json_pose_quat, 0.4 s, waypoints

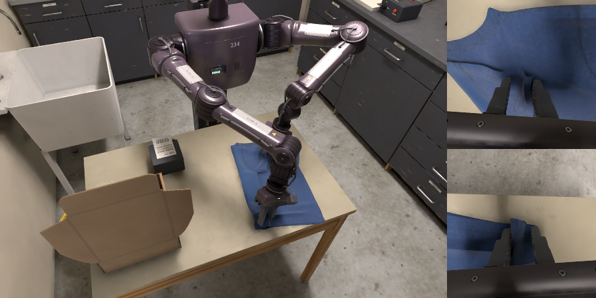R 655 -46 830, 31 -34 -89, 5 -92 38, 26. L 370 97 834, 0 -33 -94, 64 72 -25, 30. Base. Camera 1087 -356 1759, -63 23 -74, 34 94 0
{"right": {"position": [0.655, -0.046, 0.830], "rotation": [0.186, 0.970, 0.056, 0.148], "gripper": 0.026}, "left": {"position": [0.370, 0.097, 0.834], "rotation": [0.058, 0.338, 0.926, -0.158], "gripper": 0.030}, "base": [0.000, 0.000, 0.000]}

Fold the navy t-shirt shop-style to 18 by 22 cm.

{"right": {"position": [0.646, -0.023, 0.859], "rotation": [0.184, 0.970, 0.058, 0.149], "gripper": 0.034}, "left": {"position": [0.367, 0.119, 0.866], "rotation": [0.059, 0.339, 0.926, -0.157], "gripper": 0.035}}
